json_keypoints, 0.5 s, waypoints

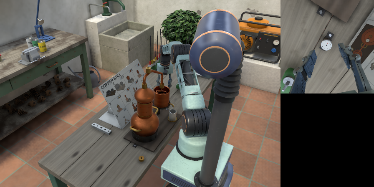R 445 -503 868, 0 2 -100, 70 71 1, 62. Base. Camera -194 738 1787, 46 -68 -57, -84 -55 -2
{"arm": {"points": [445.1, -504.9, 988.4, 416.6, -532.2, 868.0, 473.7, -473.9, 868.9]}, "base": [0.0, 0.0, 0.000]}

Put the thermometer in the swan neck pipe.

{"arm": {"points": [444.2, -502.0, 940.3, 415.7, -530.9, 820.2, 472.8, -472.6, 820.4]}}
